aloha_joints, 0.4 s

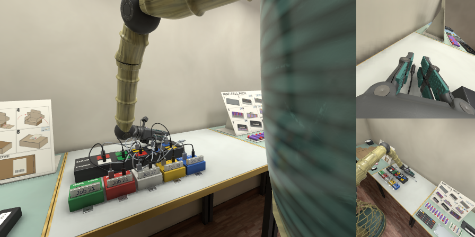R joints 95 -7 -11 70 -64 -70 -29, 801 -437 823, -13 -94 -31, -99 13 0, 21. Torso joints 756. Base. Camera 153 178 1096, 65 -74 -20, -75 -66 -2
[1.649, -0.126, -0.189, 1.218, -1.114, -1.217, -0.504, 0.19, 0.756, 0.000, 0.000, 0.000]

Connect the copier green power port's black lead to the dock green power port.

[1.637, -0.117, -0.192, 1.203, -1.109, -1.221, -0.507, 0.19, 0.756, 0.000, 0.000, 0.000]
